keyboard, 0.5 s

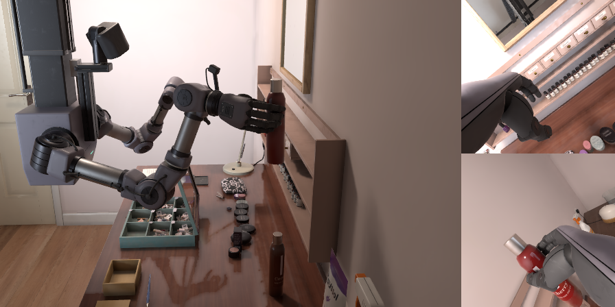R 111 256 1096, 96 17 24, 24 0 -97, 38, tips 15 20 125, 23 73 125, 5 74 125, -13 74 121, -32 67 110. L -63 488 1917, 42 91 -1, -91 42 3, 60, tips 15 -9 124, 24 -84 125, 5 -84 125, -11 -40 66, -27 -38 59. Base. Camera 882, 0 32 95, 100 0 0

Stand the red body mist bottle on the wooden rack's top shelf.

R> x15 B 14 18 1.0
